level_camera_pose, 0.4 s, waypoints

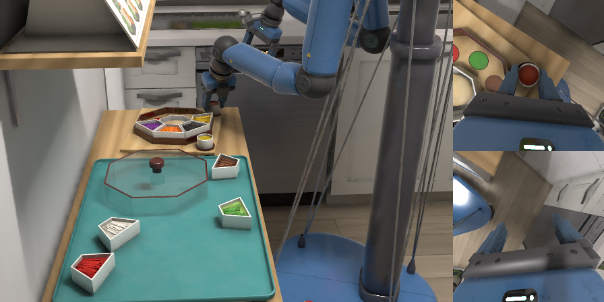R 97 563 1842, -32 93 16, -66 -34 66, 94. L -39 654 1649, -18 90 40, 91 0 41, 43. Base. Camera 1479, 0 44 90, 100 0 0
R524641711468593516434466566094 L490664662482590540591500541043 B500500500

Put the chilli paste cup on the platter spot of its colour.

R524641711469594515433467566094 L490665662482590540591500541058
